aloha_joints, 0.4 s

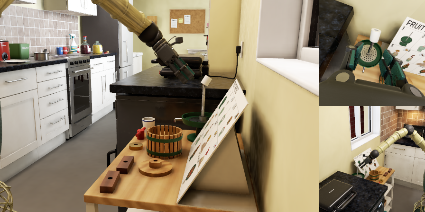R joints 139 -9 43 83 -74 -51 90, 875 183 259, 67 -12 -73, -18 -98 0, 56. Torso joints 422. Camera 759 -982 400, 1 98 -22, 100 0 1
[2.428, -0.151, 0.743, 1.441, -1.296, -0.884, 1.565, 0.50, 0.422]

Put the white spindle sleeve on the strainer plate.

[2.391, -0.116, 0.784, 1.381, -1.223, -0.932, 1.438, 0.50, 0.422]
